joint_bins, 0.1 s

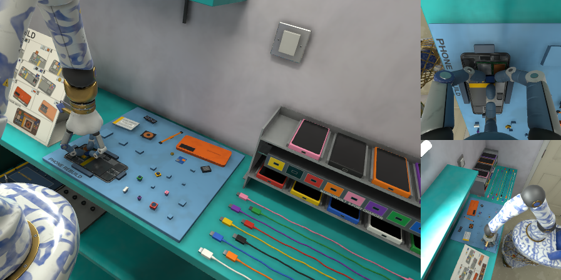R joints -10 29 15 124 -15 28 67, 405 147 820, 0 0 -100, 86 -50 0, 19, tips 0 -19 133, 15 8 133, -15 8 132. Torso joints 503. Base. Camera -34 -390 1375, 76 30 -57, 47 -87 17

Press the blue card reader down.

128 127 128 128 128 129 128 35 128 128 128 128 128 128 128 128 128 128 128 128 128
